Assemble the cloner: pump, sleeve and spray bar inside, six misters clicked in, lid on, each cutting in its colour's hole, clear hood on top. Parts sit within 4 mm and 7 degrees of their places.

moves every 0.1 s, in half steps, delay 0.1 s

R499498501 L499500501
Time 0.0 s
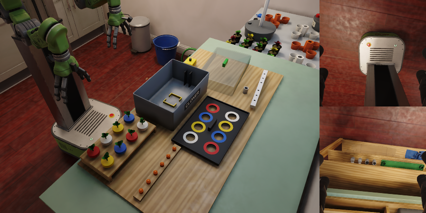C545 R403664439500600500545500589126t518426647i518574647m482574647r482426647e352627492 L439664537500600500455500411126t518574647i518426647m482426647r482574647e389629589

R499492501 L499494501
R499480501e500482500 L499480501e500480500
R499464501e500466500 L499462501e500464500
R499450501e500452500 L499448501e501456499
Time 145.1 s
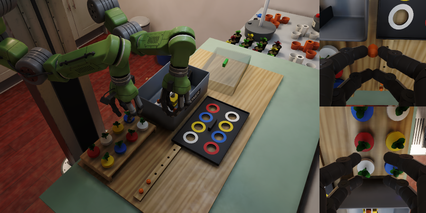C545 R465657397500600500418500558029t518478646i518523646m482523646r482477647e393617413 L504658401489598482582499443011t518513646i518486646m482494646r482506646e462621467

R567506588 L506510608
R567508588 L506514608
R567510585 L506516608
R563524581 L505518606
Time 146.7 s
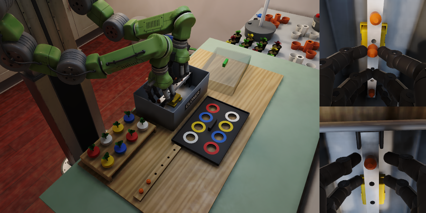C545 R493676430500600500419500558029t518478646i518523646m482523646r482477647e417625422 L508666451488598483582500443012t518513646i518485646m482494647r482506646e447625492

R496498496 L494500497
hold
hold
hold
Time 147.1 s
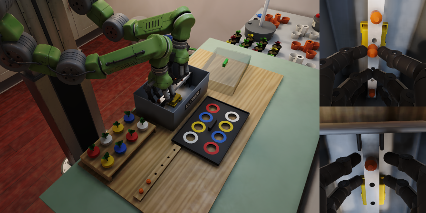C545 R492676430500600500419500558029t518478646i518523646m482523646r482477647e417625421 L507666451488598483582500443012t518513646i518485646m482494647r482506646e446625492

R500500500500498500500t500502501i500499501m500498501r500503500 L500500500500500503500i500505499m500507497r500494498
R501502501t500504501i500496501m500496501r500506500 L504502502t500495498i500507498m500509496r500492497
Rt500505500m500496500 L504504502
Rt500506500i500494500m500494500r500506500 L500504500t500494497i500508497m500510496r500491496
Rt500506500i500494500m500494500r500506500
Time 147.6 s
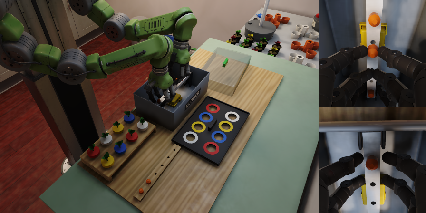C545 R493676430500600500418500557023t518481647i518520647m482520647r482482647e417625421 L508667451487598483582501443011t518513646i518486646m482494646r482506646e448625491

R497498500t500506500i500494500m500495500r500506500
Rt500504498i500494498m500494498r500506498
Rt500509495i500486494m500487494r500513494
Rt500514493i500479490m500480490r500520490
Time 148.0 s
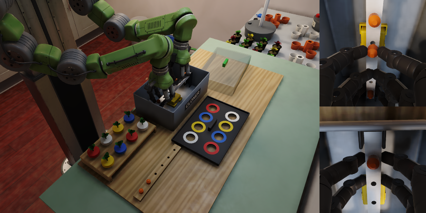C545 R493676430500600500418500557017t518485648i518518648m482517648r482484648e417625421 L508667451487598483582501443011t518512646i518486646m482495647r482506646e448625491

Rr500520490
hold
Rm500481492 L497502500501500504500
L497504500501500507500
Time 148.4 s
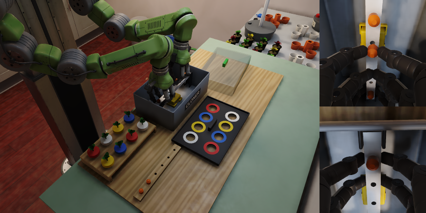C545 R493676430500600500418500557015t518485647i518516647m482516646r482485646e417625422 L508667451487598483582501443011t518512646i518486646m482495647r482506646e448625491

L499506501
L499508501501500501500
L497508500
R497500500 L496508498
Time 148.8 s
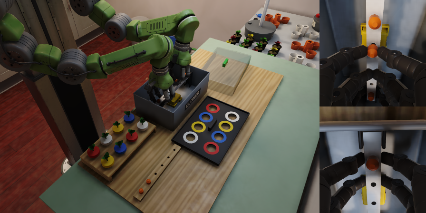C545 R493676430500600500418500557015t518485646i518516647m482516646r482485646e417625422 L508669451483597484582504443011t518512646i518486646m482495647r482506646e449624491

L497508500
L497508500t500494498i500510497m500512495r500489495
Lt500492498i500512496m500513494r500487494
Lt500491497i500514495m500515492r500485493
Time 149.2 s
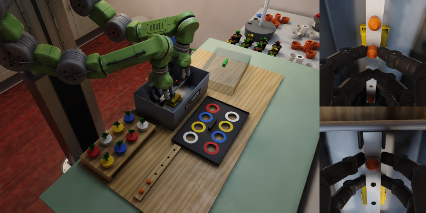C545 R493676430500600499418500557015t518485646i518516647m482516646r482485646e417625422 L508670451484597484582504443010t518512645i518486646m482495647r482506646e449625491

Lt500490496i500516494m500517491r500483492
Lt500489495i500518493m500519490r500481491
Lt500491496i500515494m500515492r500485492
L496502501t500497499i500505499m500505498r500495498
L496500501t500501500i500499500m500499500r500501500
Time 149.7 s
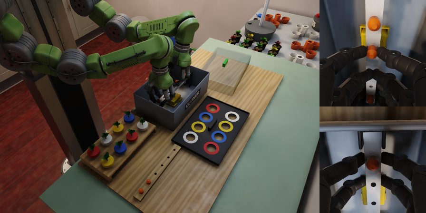C545 R493676430500600500418500557015t518485646i518516647m482516646r482485646e417625422 L508670451484597484582504443009t518511645i518486646m482495646r482506646e449625491

Lt500501500m500499500r500501500
Lt500502500i500498500m500498500r500502500
Lt500502500i500498500m500498500r500502500
Lt500506500i500494500m500493500r500507500
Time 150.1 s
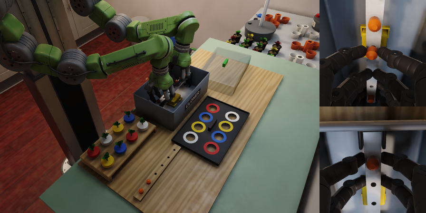C545 R493676430500600500418500557015t518485646i518516647m482516646r482485646e417625422 L508670451483597484582505443014t518513646i518484646m482493647r482508647e449625491

Li500495500m500489500r500510500
Lt500503501i500498500
Li500501500
L494494497499500496500
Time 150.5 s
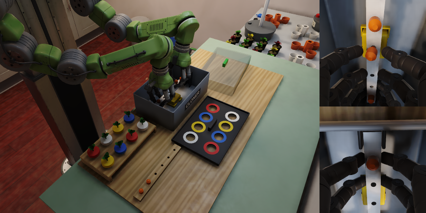C545 R493676430500600500418500557015t518485646i518516647m482516646r482485646e417625422 L508670451483597484582505443024t518519646i518479646m482484647r482517647e449625491

L492492497499500493500
L490492498499500493500
L493494498499500496500
L494496500
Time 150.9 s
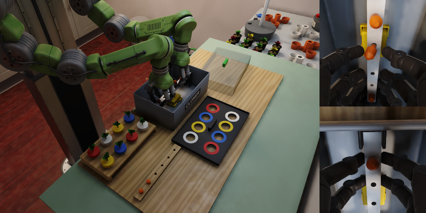C545 R493676430500600500418500557015t518485646i518516647m482516646r482485646e417625422 L507669451487598483582501443022t518519647i518481646m482482647r482518647e447626492

hold
hold
hold
hold
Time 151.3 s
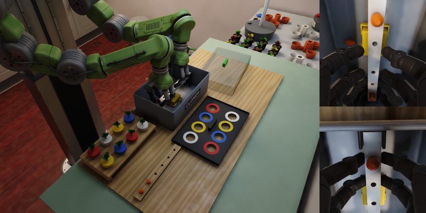C545 R493676430500600500418500557015t518485646i518516647m482516646r482485646e417625422 L507669451487598483582501443022t518519647i518481646m482481647r482518647e446626492

hold
hold
hold
hold
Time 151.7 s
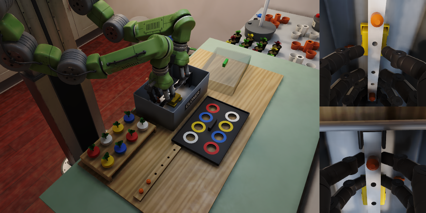C545 R493676430500600500418500557015t518485646i518516647m482516646r482485646e417625422 L507669451487598483582501443022t518519647i518481646m482481647r482518647e446626492

hold
hold
hold
L499498499500500497500t500495500i500504501m500505500r500495500
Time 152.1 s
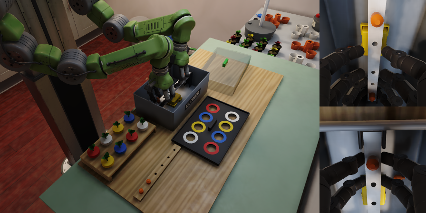C545 R493676430500600500418500557015t518485646i518516647m482516646r482485646e417625422 L507669451487598483582501443022t518519647i518481646m482481647r482518647e446626492

Lm500506500
Lt500495500i500505500m500506500r500495500
Lt500495500i500506500m500506500r500495500
Lt501495500i500506500m500506500r500495500
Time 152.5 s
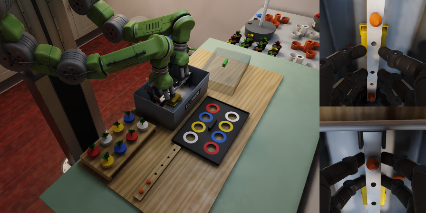C545 R493676430500600500418500557015t518485646i518516647m482516646r482485646e417625422 L507669451488598483582500443014t518514647i518484647m482487647r482514647e446626492

Lt501495500i500506500m500506500r500495500
Rt500518492i500475488m500476489r500525488 L497500500t500495500i500506500m500506500r500495500
R499500499t500529483i500460474m500461475r500540474 L499504499t500495500i500506500r500494500
Rt500537475i500451461m500451462r500549461 L501510499t500495498i500508497m500508497r500492497
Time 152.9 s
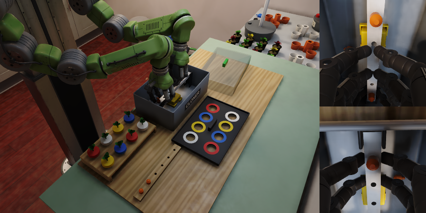C545 R493676430500600500418500557015t518485646i518516646m482516646r482485646e417625422 L507669451488598483582500443000t519507647i518491647m482493647r482508647e446626492

R499500499i500450461 L500510497t500482490i500526485m500526484r500474485
L499506499t500487494i500519490m500519490r500482490
Ri500450461m500451462r500548462 L499502499t500495498i500508497m500508496r500492497
R497500500 L497502500t500498499i500505498m500505498r500495498
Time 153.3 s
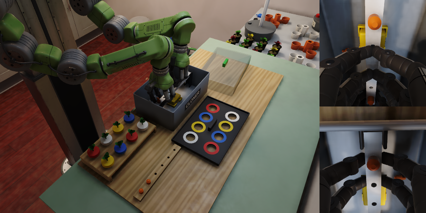C545 R493676430500600500418500557013t518487646i518516646m482516646r482486646e417625421 L508671451488598483582500443000t519505646i518494647m482495647r482506646e446627492

L497504500t500492496i500513494m500513494r500487494
L497506500t500481489i500528483m500529482r500472483
Lt500470480i500541468m500541467r500459468
R499502499 Lt500465474i500547458m500547457r500453458
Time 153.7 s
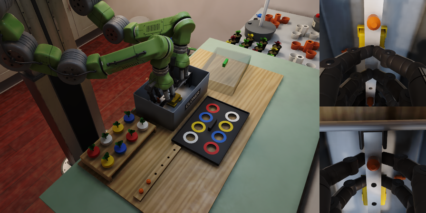C545 R493676430500600500418500557013t518487646i518516646m482516646r482486646e418625421 L508671450489598483582499443000t518505646i518494646m482495647r482506646e447627492

Lt500465472i500548454m500548454r500452455
Lt500465473i500548455r500453456
R497500500t500528483i500459473m500459474r500539474 L496502501m500548455
R496498501t500510496i500484494m500484494r500515494 L496494501
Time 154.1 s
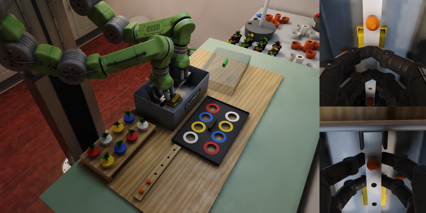C545 R493677430500600500418500557013t518487646i518516646m482516646r482487646e418625421 L508671450489598483582499443000t518503645i518494646m482496646r482505646e447628492

R496494501t500499500i500500501m500500501r500500501 L496486501
Rt500499500i500501500m500501500r500499500 L497480500
Rt500499499i500501499m500501499r500499499 L497474500
Rt500499499i500501499m500501499r500499499 L500464506
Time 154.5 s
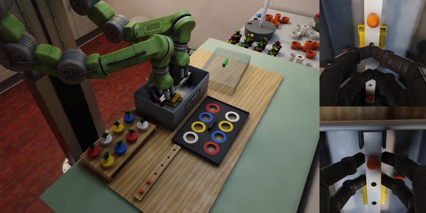C545 R493676430500600500418500557019t518484646i518518647m482518647r482484647e417625421 L508668451489598483582500443000t518503645i518494646m482496646r482505646e447626492

R496494498t500495500i500504500m500505500r500495500 L507458519
R496474501501496499500t500494501i500505500m500506500r500493500 L526466544
R496454504501490499500m500503500r500495500 L541480569
R496452510503480497500i500502500 L549488583t500471478i500543463m500543463r500458464
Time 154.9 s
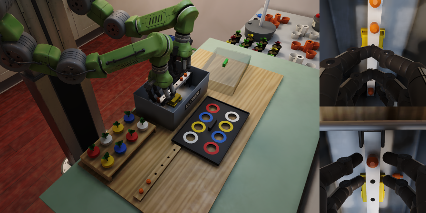C545 R493673430501600500417500556028t518479646i518522646m482523646r482478646e417624421 L512661457488598483582500443000t518503645i518494646m482496646r482505646e448622492

R494466514506470497500 L549492586t500477484i500537472m500536472r500465473
R494480517507464499500 L549492586t500483489i500529481m500529480r500472481
R494486517507462499500 L549490586t500489493i500520488m500520487r500481488
R493490515509462497500 L550488585t500496497i500510495m500510494r500491495
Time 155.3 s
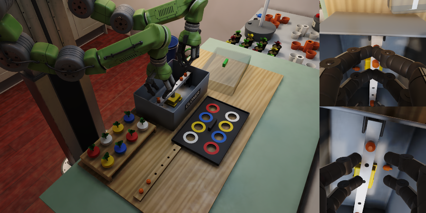C545 R492666434502600504407500536030t518478646i518523646m482523646r482477646e417621422 L523660475488598482582500443000t518504645i518495646m482496646r482505646e454617494

R493494515509464497500 L548490582t500501500i500501499m500502499r500499499
R495496515507464499500 L542492573t500501499m500502499r500499499
R494496517507464499500 L534492559i500501499m500502498
R493496515507464499500 L519494537t500499499m500502498
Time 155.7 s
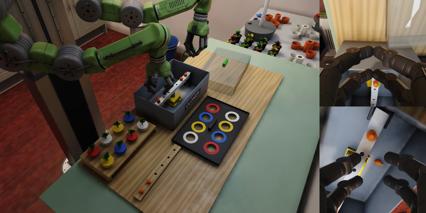C545 R492665437501599510401500510030t518478646i518523646m482523646r482477646e416620422 L533658491488598482582500443000t518507645i518494646m482494646r482507646e463612498

R493496515507464499500 L508496517
R493496515508464500500 Li500502499
R493496515508464500500 Lt500503501i500498501m500498501r500502501
R495496515507464502500
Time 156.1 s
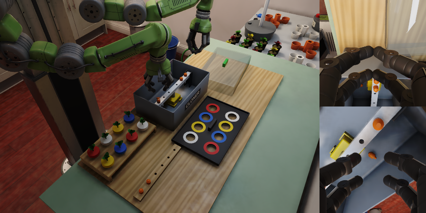C545 R491665441498599515401500484030t518478646i518523646m482523646r482477646e417619422 L535658495488598483582500443000t518508645i518494646m482494645r482507646e467611500

R495496515507464502500 L497498500i500499501
R494496517508464503500 Li500500501m500500501r500499501
R494498517508462503500 Lt500499500i500501500m500501500
R494498517506464503500 Lt500499501i500502500m500502500r500498500
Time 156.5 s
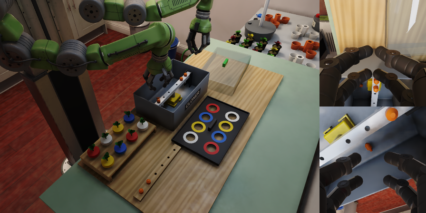C545 R490664444491598519409500458030t518478646i518523646m482523646r482477646e419616422 L535658495488598483582500443002t518510646i518492647m482492647r482508647e466611500

R494496517506464503500 Lt500489494i500520489m500518489r500481489
R494496517507464504500 Lt500501501i500502500m500501500r500498500
R494498517507464504500 Lt500499501m500500501
R494502517504464504500 Lt500500501i500498501r500500501
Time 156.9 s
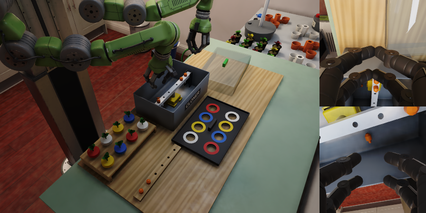C545 R489664448483596520424500435030t518478646i518523646m482523646r482477646e423612424 L535658495488598483582500443000t518509646i518495646m482493646r482507647e466611500

R495508515504466504500 Lt500497500
R495528513504474504500 Lt500492495i500514493m500513493r500486492
R494544508503482503500 Lt500478486i500534477m500532477r500466476
R494536503 Lt500474482i500539470m500537471r500461470
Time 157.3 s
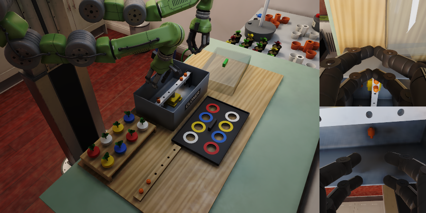C545 R488668451475595518439499420030t518478646i518523646m482523646r482477646e427609426 L535658495488598483582500443000t518507645i518496646m482494646r482505646e466611500

R497518500501498499500 Lt500481489i500530480m500528481r500470480
Lt500488493i500521487m500519488r500479487
Lt500496497i500511494m500509495r500489494
Lt500502500i500501499m500500499r500499499
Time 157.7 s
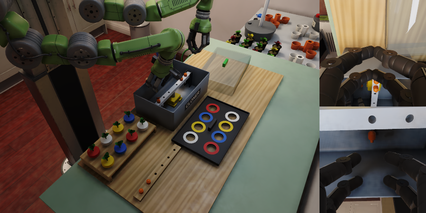C545 R488672451475595518441500419030t518478646i518523646m482523646r482477646e428612426 L535658495488598483582500443000t518507645i518497646m482495645r482505645e466611500

Lt500502499m500500499
R497502500t500502500i500498500m500498500r500502500 Lr500499499
R497524500t500503499i500495499m500496499r500505499
R497546500t500512496i500483494m500484495r500516495 Lt500486493i500520488m500521488r500480487
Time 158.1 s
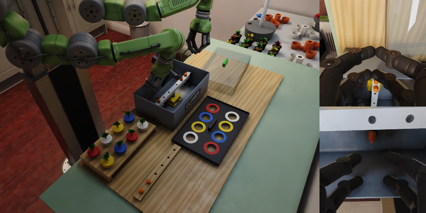C545 R488672451475595518441500419029t518478646i518523646m482522646r482477646e428612426 L535658495488598483582500443000t518510644i518496645m482492645r482506645e466611500

R497562500500502500500t500501500i500498500m500499500r500501500 Lt500473483i500536470m500537471r500463470
R497562500t500507498i500490497m500491497r500509497 Lt500470478i500539463m500540464r500460463
R494552500t500494502i500508503m500507503r500493503 Lt500477485i500532474m500533475r500467474
R494536503 Lt500484489i500524482m500524483r500475482
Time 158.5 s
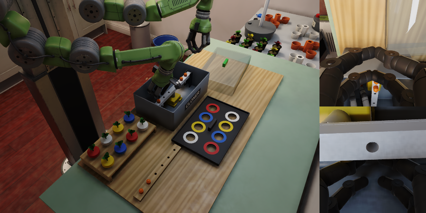C545 R488684452474595518441500419014t518484645i518514644m482514644r482486644e428616426 L535658495488598483582500443000t518507643i518498644m482495643r482504643e466611500

R494522503 Lt500490495i500516490m500516491r500484490
R496512501i500503501 Lt500497498i500507496m500507496r500493496
Lt500504501i500497501m500497501r500502501
Lt500505501i500496502m500496502r500503501
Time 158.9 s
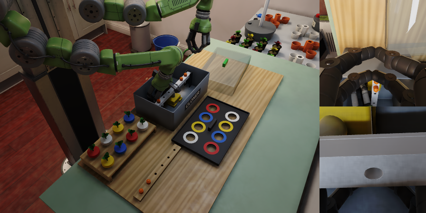C545 R488690452475595519441500420025t518479646i518520646m482520647r482480647e428619426 L535658495488598483582500443000t518509643i518497644m482494643r482505643e466611500

Lr500502501
Lt500494498i500508496m500509496r500491496
Lt500478489i500530480m500530481r500470481
Lt500467478i500542462m500542463r500459463
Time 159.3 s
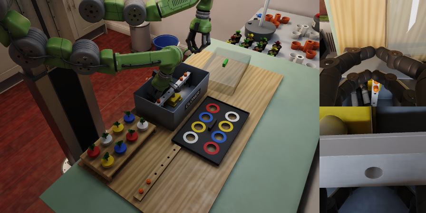C545 R488690452475595518441500420025t518479646i518520646m482520647r482480647e428619426 L535658495488598483582500443000t518509643i518497644m482493643r482505643e466611500

Lt500471480i500538465m500539466r500462466
Lt500478485i500532474m500532475r500469475
Lt500485491i500525483m500525484r500476484
Lt500491495i500517490m500516491r500485491
Lt500498498i500507496m500507496r500493496
Lt500504501i500497501m500498501r500502501
Ri500501501 Lt500505502i500496502m500497502r500503502
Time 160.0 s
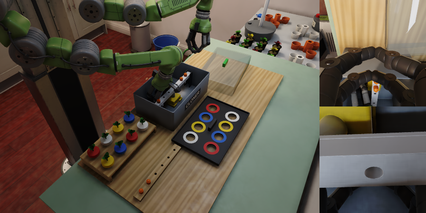C545 R488690452475595518440500420025t518479646i518520646m482520647r482480647e428619426 L535658495488598483582500443000t518508642i518497643m482494643r482505642e466611500

hold
Lt500491497i500512494m500512494r500489494
Lt500475486i500532476m500532477r500469477
R496502498 Lt500468477i500541462m500541463r500460463
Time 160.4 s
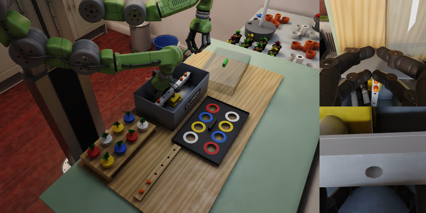C545 R488690452475595518441500420025t518479646i518520647m482520647r482480647e428619426 L535658495488598483582500443000t518511643i518496644m482493643r482506643e466611500

Lt500476484i500533473m500533474r500467474
Lt500483489i500525482m500525483r500475483
Lt500489494i500517489m500517490r500483490
Lt500496498i500509496m500509496r500491496
Lt500502501i500499501m500500501r500500501
Lt500505502i500495503m500497503r500503503
Lr500503502
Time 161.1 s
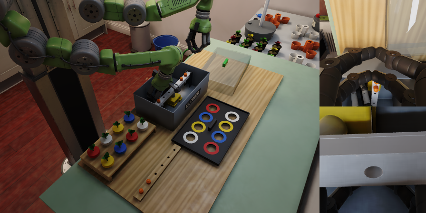C545 R488690452475595518440500420025t518479646i518520647m482520647r482480647e428619426 L535658495488598483582500443000t518509643i518497643m482493643r482505642e466611500

Lt500496499i500505498m500505498r500495498
Lt500479489i500528481m500527482r500473482
Lt500467479i500542463m500540465r500460465
Lt500470478i500539463m500539464r500461464
